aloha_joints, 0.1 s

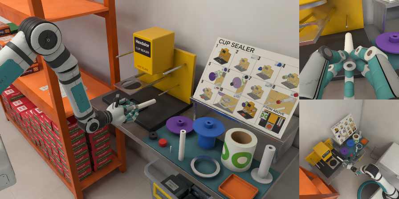R joints -10 52 117 0 -68 155, 714 113 919, 97 16 -19, -10 -44 -89, 15, tips 0 -15 145, 16 -5 146, 10 13 146, -9 13 145, -15 -5 145. Torso joints 704. Base. Camera 176 -769 1619, 49 69 -53, 81 -58 0
[-0.172, 0.904, 2.049, 0.005, -1.189, 2.712, 0.10, 0.000, -0.015, 0.145, 0.016, -0.005, 0.146, 0.010, 0.013, 0.146, -0.009, 0.013, 0.145, -0.015, -0.005, 0.145, 0.704, 0.000, 0.000, 0.000]

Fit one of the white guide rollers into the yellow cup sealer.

[-0.179, 0.983, 1.986, 0.013, -1.303, 2.827, 0.01, 0.000, -0.004, 0.138, 0.001, 0.000, 0.137, 0.000, 0.000, 0.136, 0.002, 0.001, 0.136, 0.000, -0.002, 0.137, 0.704, 0.000, 0.000, 0.001]
